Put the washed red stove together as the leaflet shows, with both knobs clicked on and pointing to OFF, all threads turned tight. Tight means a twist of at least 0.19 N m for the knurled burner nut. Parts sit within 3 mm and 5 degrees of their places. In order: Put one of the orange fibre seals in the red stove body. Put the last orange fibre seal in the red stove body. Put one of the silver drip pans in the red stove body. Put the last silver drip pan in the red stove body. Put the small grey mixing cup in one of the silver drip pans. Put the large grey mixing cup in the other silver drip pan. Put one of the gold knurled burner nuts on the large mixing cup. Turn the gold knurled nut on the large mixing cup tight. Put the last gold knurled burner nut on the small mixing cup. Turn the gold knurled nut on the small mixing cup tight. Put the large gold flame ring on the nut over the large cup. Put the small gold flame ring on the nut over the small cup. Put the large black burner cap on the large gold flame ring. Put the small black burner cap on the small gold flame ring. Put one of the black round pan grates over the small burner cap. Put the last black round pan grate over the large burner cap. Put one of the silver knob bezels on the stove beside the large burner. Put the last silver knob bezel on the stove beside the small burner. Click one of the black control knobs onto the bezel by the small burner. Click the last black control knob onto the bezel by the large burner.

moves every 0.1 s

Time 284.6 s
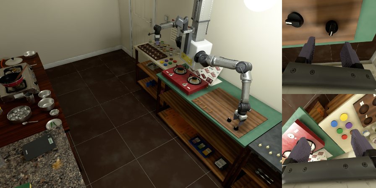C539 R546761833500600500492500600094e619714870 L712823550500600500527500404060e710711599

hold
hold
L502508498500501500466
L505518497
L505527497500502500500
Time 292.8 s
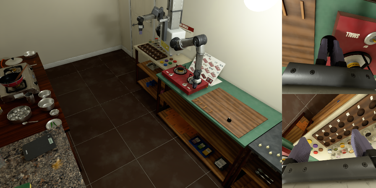C539 R492761918500600500491500600094e566714953 L638814673500600500447500585011e633687678

B510440500
B510445500
B509451501
B507457501
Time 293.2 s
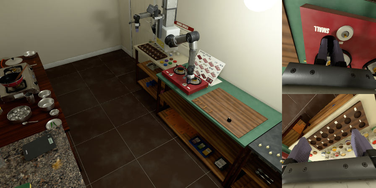C539 R479761938500600500491500600094e554714973 L626814692500600500447500585011e621687699

B506465501
B505472500
B503480500
B502488500
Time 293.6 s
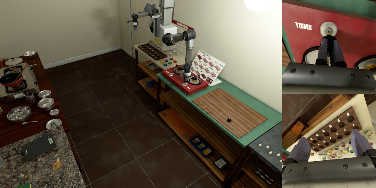C539 R474761947500600500491500600094e547714984 L621814702500600500447500585011e615687710

hold
hold
hold
hold
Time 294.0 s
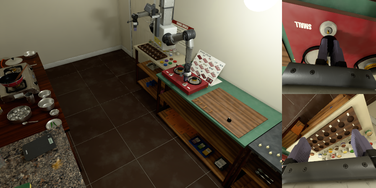C539 R474761947500600500491500600094e546714985 L621814702500600500447500585011e614687710

hold
hold
hold
L499509497
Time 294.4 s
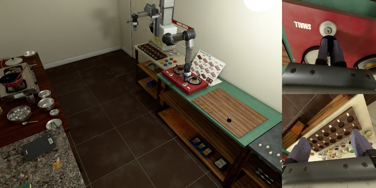C539 R474761947500600500491500600094e546714985 L621814702500600500447500585011e614687710

L498518495
L498521496
L500519497
L501516499
